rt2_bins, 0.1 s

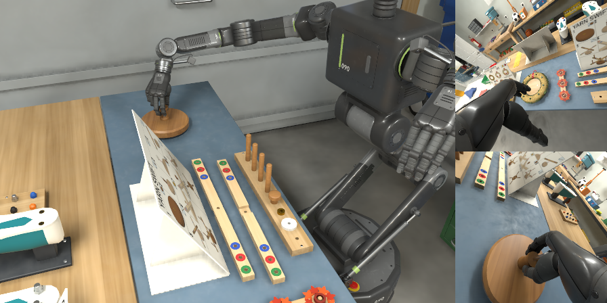R 545 -446 73, 0 0 -100, 69 73 0, 21, tips 15 28 125, 24 64 125, 7 65 125, -10 40 63, -21 39 56. L 362 463 384, 0 0 -100, -96 -29 0, 96, tips 15 12 123, 21 -106 124, 4 -106 125, -13 -107 122, -28 -104 102. Base. Camera 989 866 852, -39 -72 -58, -88 47 0

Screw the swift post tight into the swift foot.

0 128 128 128 128 127 98 238 128 128 128 128 128 128 128 128 128 128 128 128 128 129 127 128 128 128 128 128 128 0 128 128 128 128 128 128 128 128 128 128 128 128 128 128 128 128 128 128
